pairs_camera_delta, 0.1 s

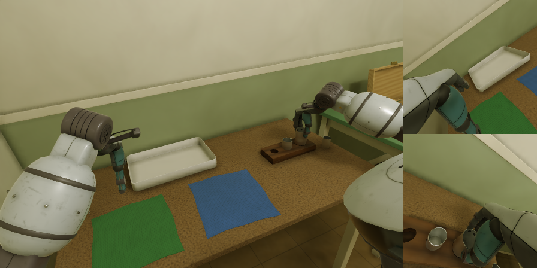R 497 -17 1117, 7 87 49, -11 -48 87, 48, tips 22 22 153, 30 90 155, 6 90 154. L -256 125 718, 8 87 48, 34 43 -84, 119, tips 22 14 152, 30 -130 154, 6 -130 154. Base. Camera 671, -8 -87 -48

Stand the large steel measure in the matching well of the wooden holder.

R: position x=+1 y=+9 z=+5 grip=-15 thumb thumb_x=+1 thumb_y=+18 thumb_z=-3 index index_x=+0 index_y=-12 index_z=-2 middle middle_x=+0 middle_y=-7 middle_z=-2 | L: position x=+0 y=+0 z=+0 | base forward=+0 left=+0 turn_left=+0.0
